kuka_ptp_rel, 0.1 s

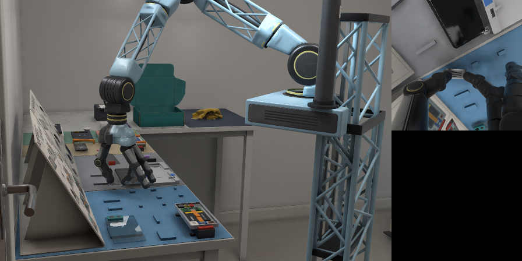R joints -16 55 40 107 -56 39 -106, 498 458 849, 0 0 -100, -96 -28 0, 22, tips 0 -22 176, 30 107 171, 0 24 178, -30 107 171. Torso joints 573. Base. Camera -504 1652 1336, 50 -84 -21, -85 -52 3

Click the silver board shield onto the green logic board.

PTP_REL {A1 0.01, A2 0.01, A3 0.05, A4 -0.09, A5 0.08, A6 0.10, A7 -0.09}
GRIP(7.4)
SET_index({index_x 0.0, index_y -1.5, index_z 0.9})
SET_ring({ring_x 0.0, ring_y 2.2, ring_z -1.6})
